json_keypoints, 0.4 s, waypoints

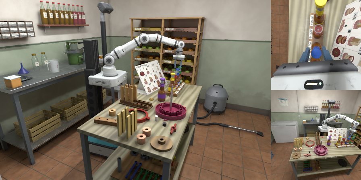R 718 219 234, 1 -28 -96, -100 -6 0, 43. Base. Camera 902 -1566 647, -32 88 -35, 94 34 0
{"arm": {"points": [716.2, 252.0, 349.4, 749.2, 220.8, 233.9, 686.0, 217.1, 234.2]}, "base": [0.0, 0.0, 0.000]}

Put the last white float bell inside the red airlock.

{"arm": {"points": [696.2, 91.1, 368.7, 725.2, 59.6, 253.1, 669.2, 57.2, 253.3]}}
